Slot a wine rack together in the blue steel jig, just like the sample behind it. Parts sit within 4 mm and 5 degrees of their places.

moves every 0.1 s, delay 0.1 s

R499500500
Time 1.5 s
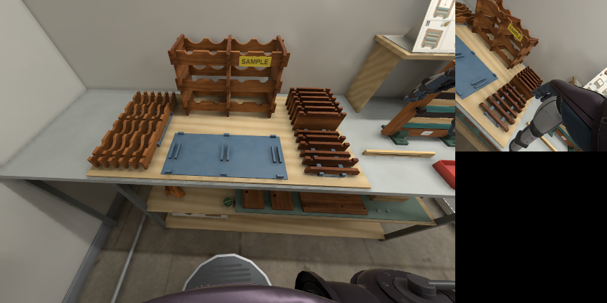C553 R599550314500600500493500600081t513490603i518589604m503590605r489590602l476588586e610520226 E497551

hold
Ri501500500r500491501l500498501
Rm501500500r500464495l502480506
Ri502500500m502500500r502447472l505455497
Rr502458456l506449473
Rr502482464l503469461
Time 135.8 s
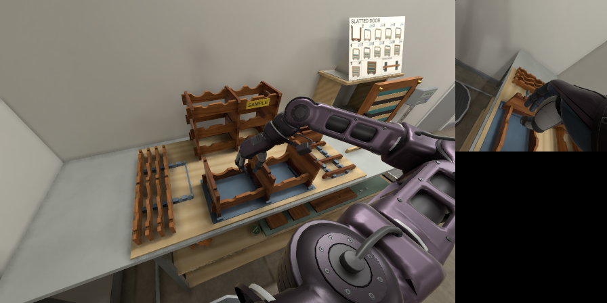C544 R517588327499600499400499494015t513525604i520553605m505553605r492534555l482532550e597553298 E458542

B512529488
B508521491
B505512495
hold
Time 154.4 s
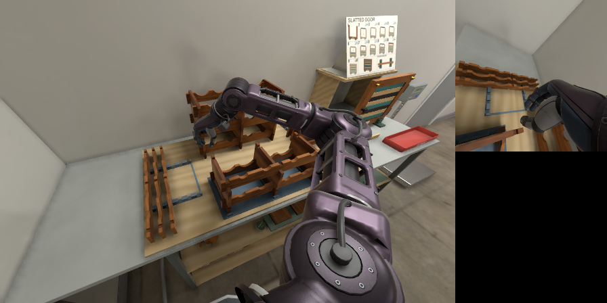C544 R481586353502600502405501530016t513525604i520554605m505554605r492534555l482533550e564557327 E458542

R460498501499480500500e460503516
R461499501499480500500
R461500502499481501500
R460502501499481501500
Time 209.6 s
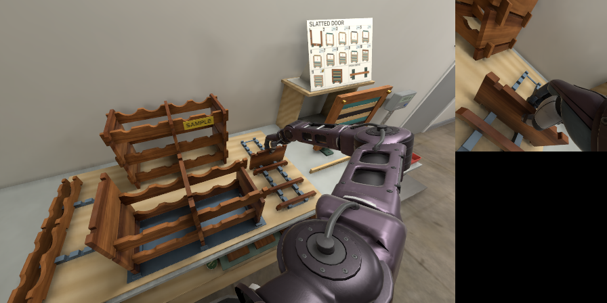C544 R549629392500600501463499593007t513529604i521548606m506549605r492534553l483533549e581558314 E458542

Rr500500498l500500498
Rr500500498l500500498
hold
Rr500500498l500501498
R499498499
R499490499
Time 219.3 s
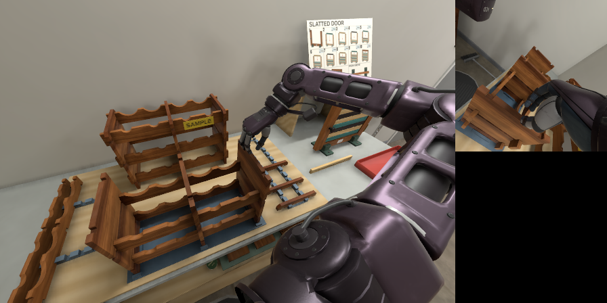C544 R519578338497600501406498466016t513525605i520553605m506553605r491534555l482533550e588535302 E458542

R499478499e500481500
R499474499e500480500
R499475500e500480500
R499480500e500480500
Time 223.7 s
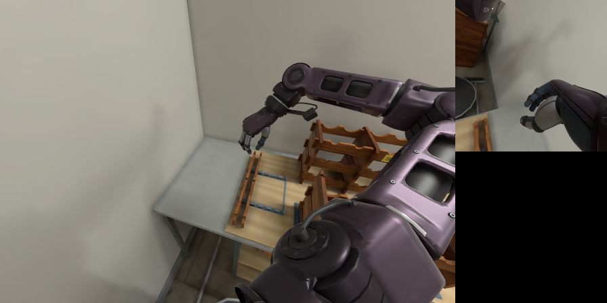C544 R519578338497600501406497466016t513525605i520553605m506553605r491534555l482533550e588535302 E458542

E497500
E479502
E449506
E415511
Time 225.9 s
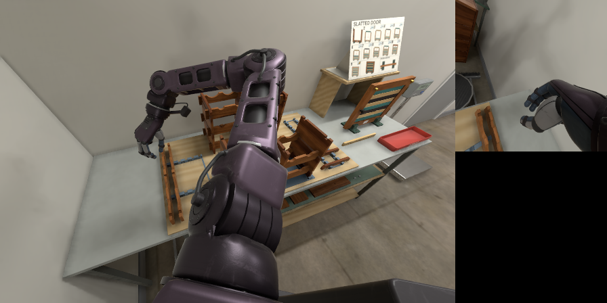C548 R445597337498600499436498423016t513525605i520553605m506553605r491534555l482533550e521538342 E420547

R492550524501517499500
R492550523501517499500
R491550523501516500500
R491551523501516500500
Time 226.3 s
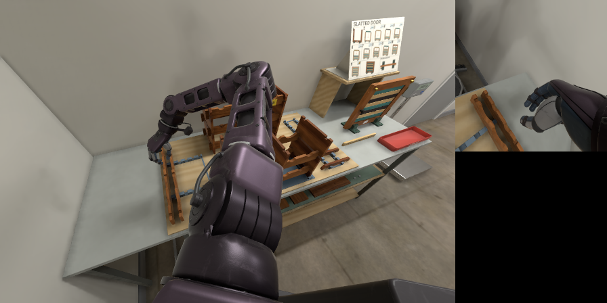C548 R442617347499600499420499440016t513525605i520553605m506553605r491534555l482533550e517545344 E420547

R491550523501516500500
R491550522501516499500
R491548520501514499500
R492544517501510500500
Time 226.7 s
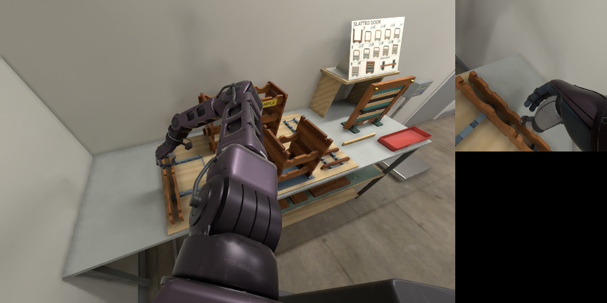C548 R438638356500600500409500458016t513525605i520553605m506553605r491534555l482533550e510557346 E420547

R493540515501506500500
R494533511
R495527507
R497519504
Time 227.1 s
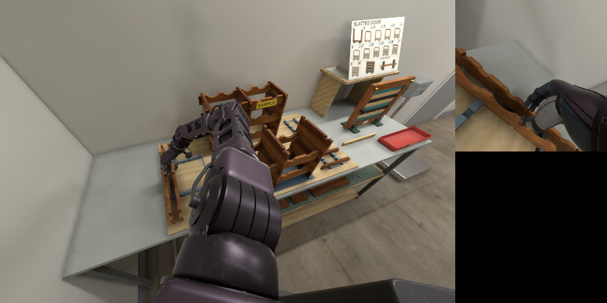C548 R436654362500600500406500465016t513525605i520553605m506553605r491534555l482533550e503570344 E420547

R498512502
R499506500
R500503499
hold
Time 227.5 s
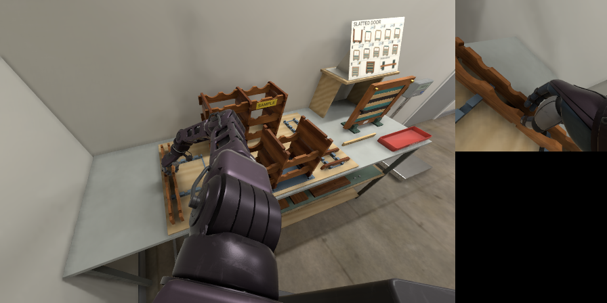C548 R435659363500600500406500465016t513525605i520553605m506553605r491534555l482533550e500576343 E420547

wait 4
R500498499
hold
hold
hold
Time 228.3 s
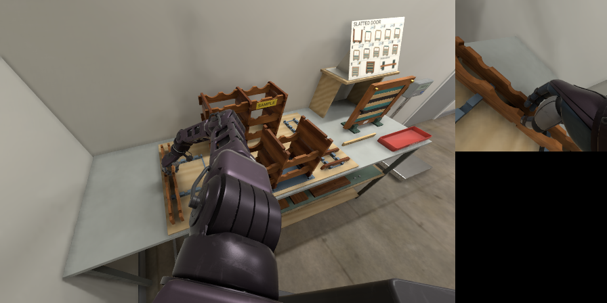C548 R435659363500600500406500465016t513525605i520553605m506553605r491534555l482533550e500576343 E420547

R499506497499500501500
R498513496499500502500
R498516497
R499515499
R500514499
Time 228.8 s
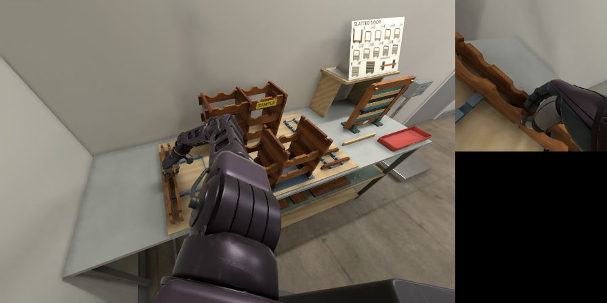C548 R435663363499600499406498465016t513525605i520553605m506553605r491534555l482533550e498580341 E420547

R500512498
R500507499
hold
hold
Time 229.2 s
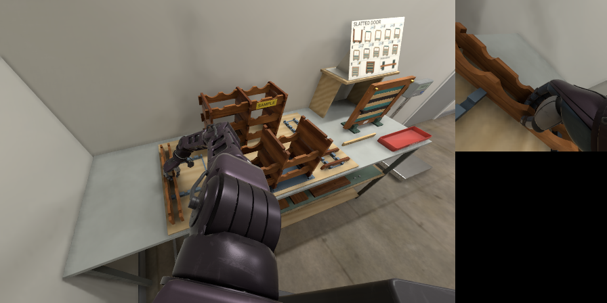C548 R435668363499600499406498465016t513525605i520553605m506553605r491534555l482533550e496584339 E420547

hold
Rt500505500i500495500m500495500
hold
Rt500505500i500495500m500495500
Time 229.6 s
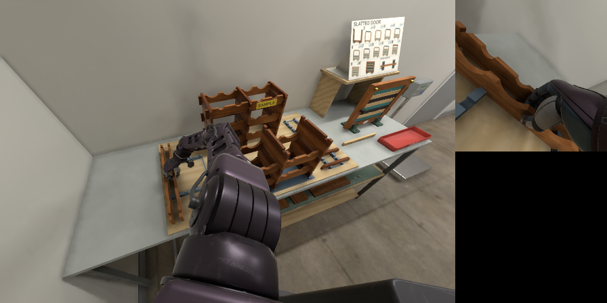C548 R435668363499600499406498465011t513527605i520551606m506551605r491534555l482533550e496584339 E420547

Rt500502499i500499499m500499499
Rt501511496i499495498m499495497r500500499l500500499
Rt502519492i498491496m499491495r500500497l500500498
Rt503524490i497489496m499489495l501500498
Rr500500498l501501498
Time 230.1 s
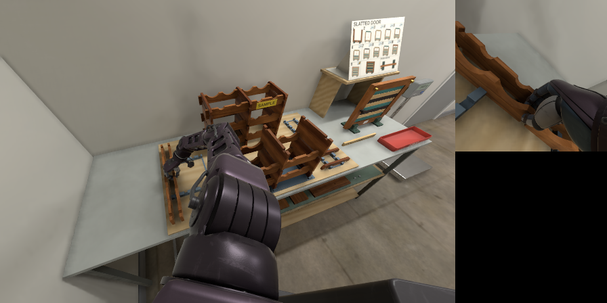C548 R435668363499600499406498465007t513529604i520549605m505549605r492534554l482533549e496584339 E420547

Rt502522491i498489496r500500498l501501498
Rr500500498l500500498
Rm499489494r500500498l500500498
hold
Rr500500498l500500498
R500498498
R500491498
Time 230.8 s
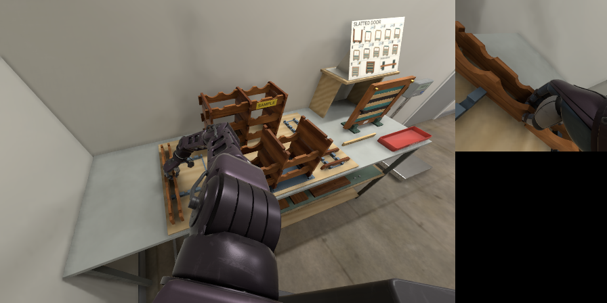C548 R435668363499600499406498465007t512530604i520549605m505549605r492534550l482534545e496584339 E420547

R500482499m499489495r500501499l500501499
R501470500
R500461499
R496453502500502500500
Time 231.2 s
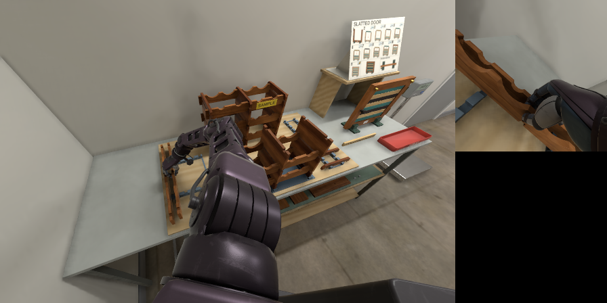C548 R435662363499600499406499465007t512530604i520549605m505549605r492534548l482534543e499579342 E420547

R491448505500505500500r500501499l500501499
R485448508501510500500
R480450509501514500500
R478451509501517500500
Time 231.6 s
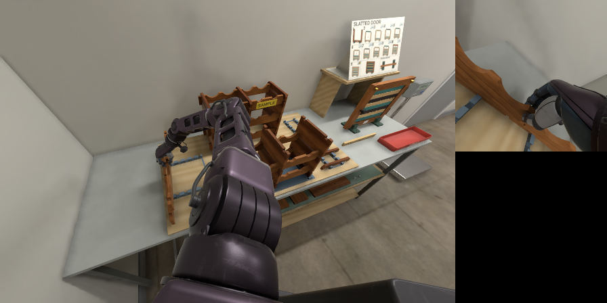C548 R431642365499600500404499472007t512530604i520549605m505549605r492535547l481535543e504566345 E420547

R478450508501519500500
R480450505502519499500
R482449502502519499500
R485448498502519500500
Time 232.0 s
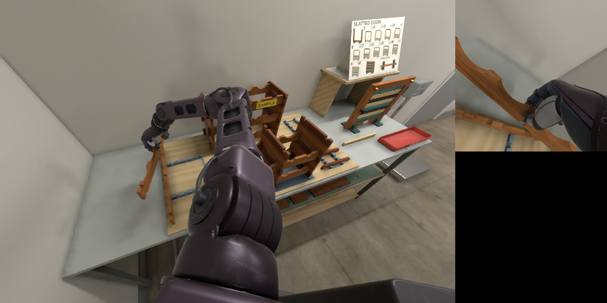C548 R423622368500600503400500496007t512530604i520549605m505549605r492535547l481535542e505560346 E420547

R488447495501520500500
R491448491501519500500
R494450488502518500500
R497454486502515500500
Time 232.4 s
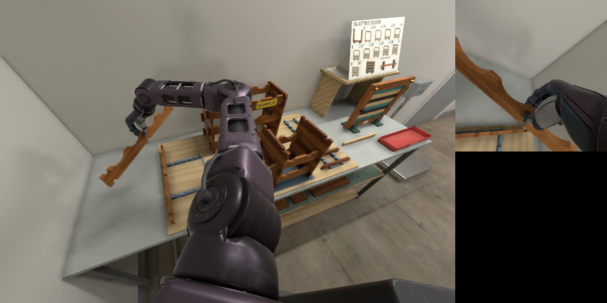C548 R418601367501600504403500523007t512530604i520549605m505549605r492535547l481535542e505556346 E420547

R500459486501512500500
R502467487500507500500
R502474489500504500500
R502482491
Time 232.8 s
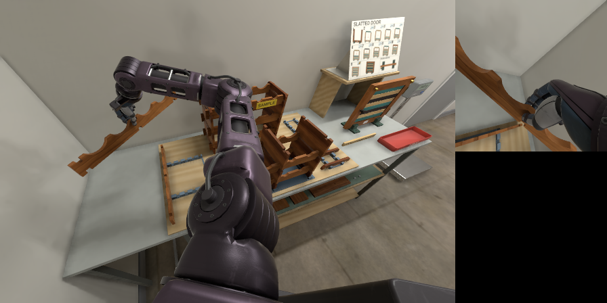C548 R417585363502600506408499539007t512530604i520549605m505549605r492535547l481535542e504555346 E420547

R502488493
R501493495500500499500
hold
R500498498
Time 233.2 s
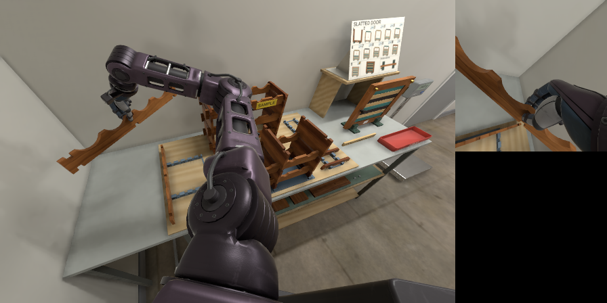C548 R418579360502600506409499541007t512530604i520549605m505549605r492535547l481535542e503554346 E420547

hold
hold
B500500497
B500500490
